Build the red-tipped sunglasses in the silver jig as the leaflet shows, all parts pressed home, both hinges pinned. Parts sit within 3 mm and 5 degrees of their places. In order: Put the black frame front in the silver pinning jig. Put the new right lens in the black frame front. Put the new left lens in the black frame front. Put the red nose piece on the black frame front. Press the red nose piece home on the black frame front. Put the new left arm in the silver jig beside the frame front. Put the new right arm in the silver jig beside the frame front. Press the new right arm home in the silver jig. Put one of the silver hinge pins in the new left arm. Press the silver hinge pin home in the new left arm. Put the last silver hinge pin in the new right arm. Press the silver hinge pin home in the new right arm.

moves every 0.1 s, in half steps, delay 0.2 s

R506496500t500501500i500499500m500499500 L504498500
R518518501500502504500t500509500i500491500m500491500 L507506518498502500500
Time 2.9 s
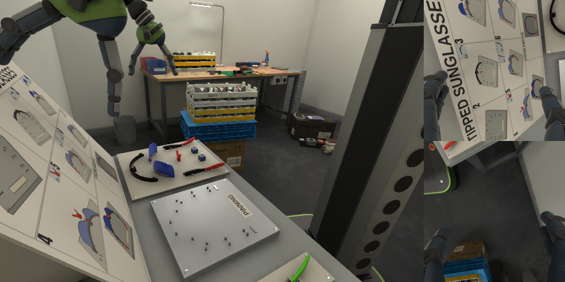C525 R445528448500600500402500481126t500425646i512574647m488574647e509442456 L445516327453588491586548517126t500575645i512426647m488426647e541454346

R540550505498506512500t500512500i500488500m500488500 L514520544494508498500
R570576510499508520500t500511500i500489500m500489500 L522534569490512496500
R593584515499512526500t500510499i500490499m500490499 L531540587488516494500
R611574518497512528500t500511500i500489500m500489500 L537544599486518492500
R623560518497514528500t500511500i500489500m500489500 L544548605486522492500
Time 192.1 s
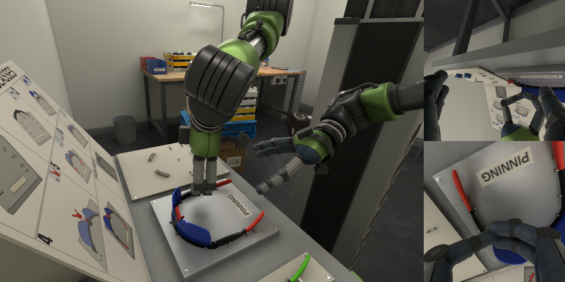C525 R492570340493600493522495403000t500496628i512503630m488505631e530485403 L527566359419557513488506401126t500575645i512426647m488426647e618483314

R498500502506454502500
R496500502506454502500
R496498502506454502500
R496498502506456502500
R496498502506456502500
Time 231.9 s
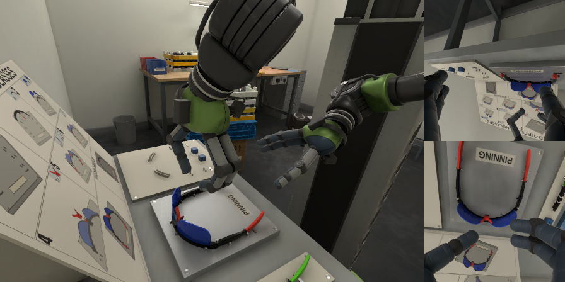C525 R493552324495599490571496429040t500471629i512528631m488528631e530484400 L532562358418557501503506400126t500575645i512426647m488426647e615483313

hold
hold
hold
hold
hold
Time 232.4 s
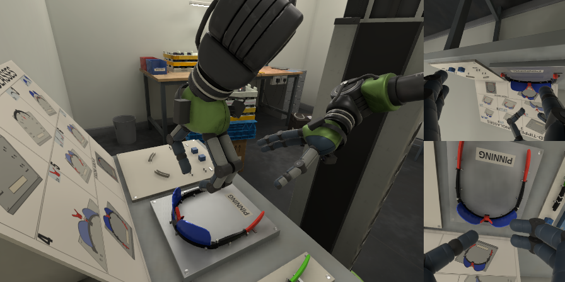C525 R493552324495599490571496429040t500471629i512528631m488528631e530484400 L532562358418557501503506400126t500575645i512426647m488426647e615483313

hold
hold
hold
hold
hold
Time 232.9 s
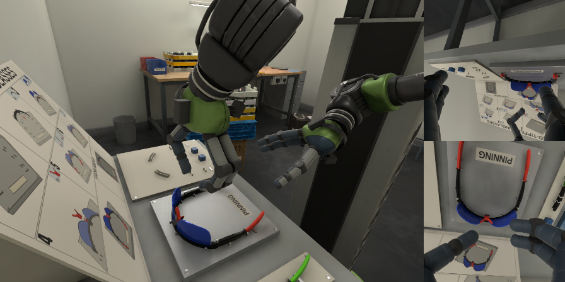C525 R493552324495599490571496429040t500471629i512528631m488528631e530484400 L532562358418557501503506400126t500575645i512426647m488426647e615483313

done
